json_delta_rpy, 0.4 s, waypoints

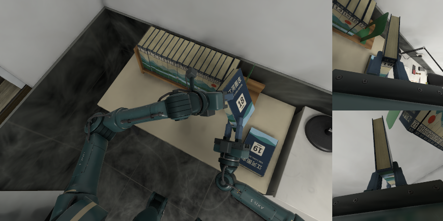R 554 -3 1042, 91 29 29, -4 77 -64, 25. L 580 64 1119, 70 -44 -57, 5 -76 64, 25. Base. Camera 262 58 1695, 30 24 -92, 49 -87 -7

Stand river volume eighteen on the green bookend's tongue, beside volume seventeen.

{"right": {"position": {"x": -1.5, "y": -0.6, "z": -0.1}, "rotation": {"roll": 0.0, "pitch": -0.1, "yaw": -0.4}, "grip": 0.33}, "left": {"position": {"x": 0.0, "y": 0.4, "z": 1.2}, "rotation": {"roll": -0.2, "pitch": -0.1, "yaw": 0.2}, "grip": 0.01}, "base": {"forward": 0.0, "left": 0.2, "turn_left": 0.0}}
